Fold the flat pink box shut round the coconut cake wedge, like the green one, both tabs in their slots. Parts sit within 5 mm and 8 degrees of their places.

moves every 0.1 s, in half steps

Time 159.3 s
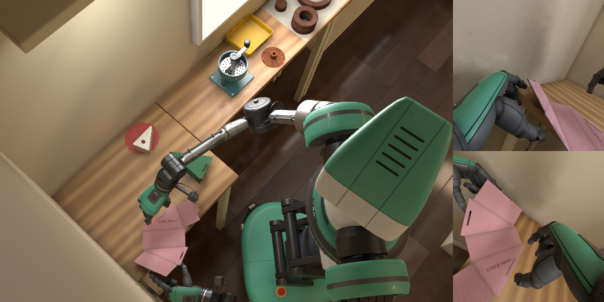C569 R460884349501600497428498431040t515509625i515584626m506543574r490540566l479539559e542848418 L468899304448543574585531542061t515505624i515401625m506457574r490460566l478461559e593867252

R484450578506542508500t500502500i500497500m500500499r499500500l500499500 L477502511
R482472589507550510500t501509499i501492499r500500499l500500499
R480490596507554510500t500493500i500508500m500500502r500500501l500500501 L500500500
R480496599506554511500
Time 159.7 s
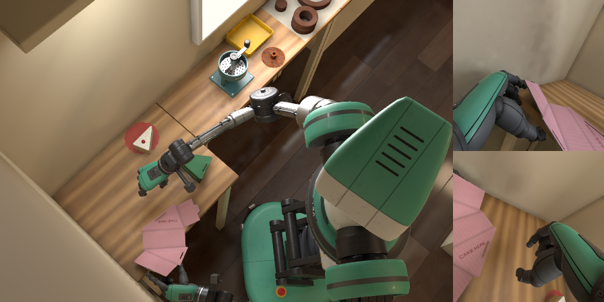C569 R456878368494600502409495460032t515514624i516579625m506543574r490540565l478539559e547846427 L466899305448544573585531542061t515505624i515401625m506457574r490460566l478461559e590867254

R480500602506554511500i499507500r500500501
R479502600508554511500
R477502599508554511500
R477502599507554510500t500501500i500499500
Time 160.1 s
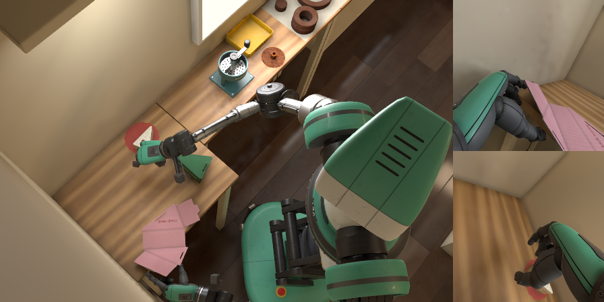C569 R452878389488599510401488497038t515510624i515583625m506544575r490540566l478539560e552847431 L466899305448544573585530542061t515505624i515401625m506457574r490460566l478461559e590867254

R479506598507550510500
R479510598507546510500
R479516598506542508500i500499500e503498506
R480518591506538508500e501496504
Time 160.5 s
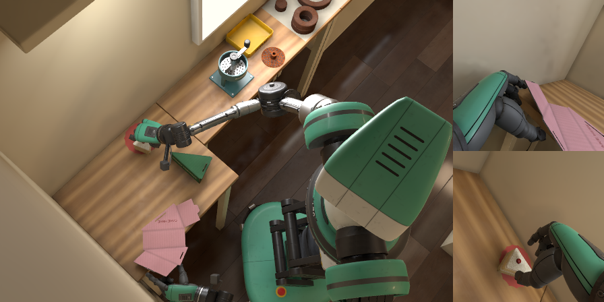C569 R447880410486597518406481528037t515511624i515582625m506544575r490540566l478539560e553847432 L466899305448544573585530542061t515505624i515401625m506457574r490460566l478461559e590867254

R487514558504524504500
R494506523
hold
hold
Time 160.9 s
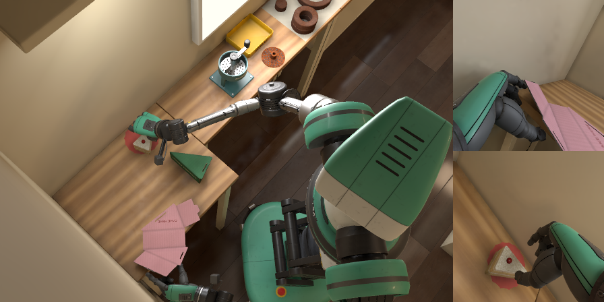C569 R446882415486597520408480534037t515511624i515582625m506544575r490540566l478539560e553847432 L466899305448544573585530542061t515505624i515401625m506457574r490460566l478461559e590867254

R501500499
hold
R500514500
R499538501
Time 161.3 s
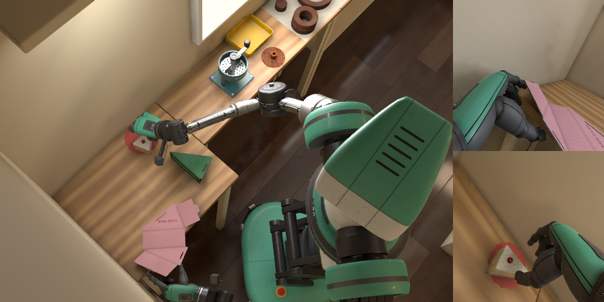C569 R446884415486597520408480534037t515511624i515582625m506544575r490540566l478539560e553847432 L466899305448544573585530542061t515505624i515401625m506457574r490460566l478461559e590867254

R499558501
R499558501
R500550500500502503500
R500544500
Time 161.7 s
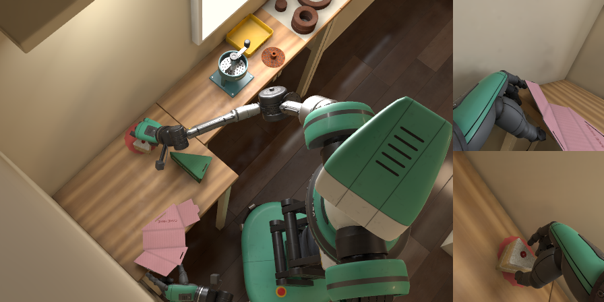C569 R446895415486597520409479535037t515511624i515582625m506544575r490540566l478539560e554850430 L466899305448544573585530542061t515505624i515401625m506457574r490460566l478461559e590867254

R501532499500500500500
R500514500
hold
hold
Rt500503500i500497500
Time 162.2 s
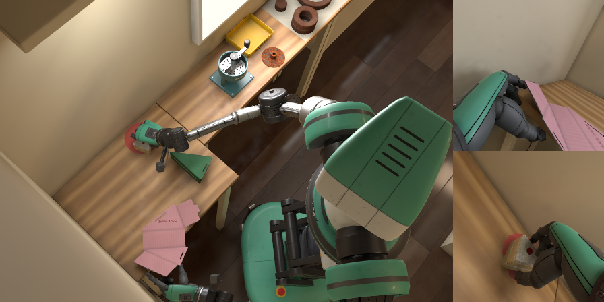C569 R446898415486597521408480534036t515511624i515582625m506544575r490540566l478539560e555851428 L466899305448544573585530542061t515505624i515401625m506457574r490460566l478461559e590867254

Rt500508500i500492500
Rt500512500i500488500
R500500500t500511500i500488500
Rt500510500i500494500
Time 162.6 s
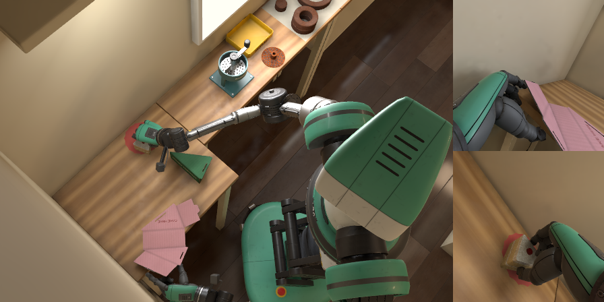C569 R446898415486597521408479534023t515520625i515573626m506543574r490540566l478539560e555851428 L466899305448544573585530542061t515505624i515401625m506457574r490460566l478461559e590867254

Rt500501499i501496499m500500499
Rt500504498i501493498m500500497r500500497l501500497
hold
Rt501508499i501492499m500500497r500500497
Rt501509499m500500497r500500497l501500498
